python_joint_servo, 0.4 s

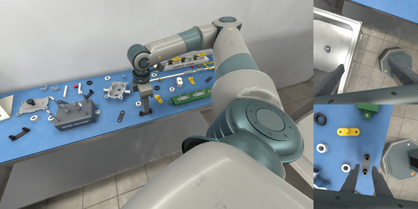R joints 95 62 -99 134 -92 85 6, 436 -291 58, 0 0 -100, -91 40 0, 37. L joints -10 119 23 109 121 -91 28, 451 475 307, 0 0 -100, 0 -100 0, 128. Torso joints 698. Base. Head -44 49. Camera 109 -53 540, 46 -45 -76, -70 -72 0
right.servo_j([1.651, 1.079, -1.722, 2.345, -1.601, 1.484, 0.109])
right.gripper.move(0.037)
left.servo_j([-0.167, 2.083, 0.398, 1.906, 2.112, -1.580, 0.486])
left.gripper.move(0.128)
torso.move(0.698)
base.move(0.000, 0.000, 0.000)
head.move(-0.773, 0.863)

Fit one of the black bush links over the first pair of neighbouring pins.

right.servo_j([1.571, 1.074, -1.754, 2.341, -1.704, 1.441, 0.113])
head.move(-0.770, 0.863)
